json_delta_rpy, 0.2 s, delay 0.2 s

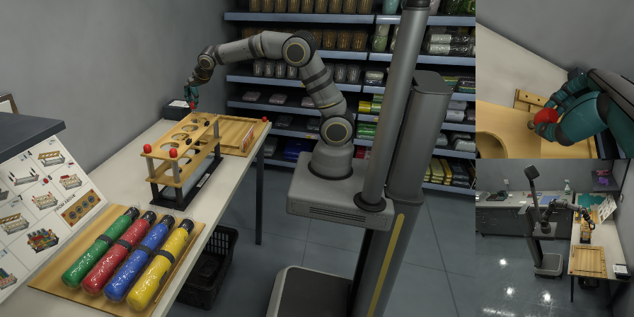R 596 -92 1087, 0 0 -100, 86 -51 0, 17, tips 13 24 104, 18 54 105, 3 53 105. Base. Camera 75 965 1524, 27 -82 -51, -95 -30 -2

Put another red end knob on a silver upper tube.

{"arm": {"position": {"x": -0.8, "y": 0.4, "z": -3.2}, "rotation": {"roll": 0.7, "pitch": -0.1, "yaw": 0.0}, "grip": 0.03}}
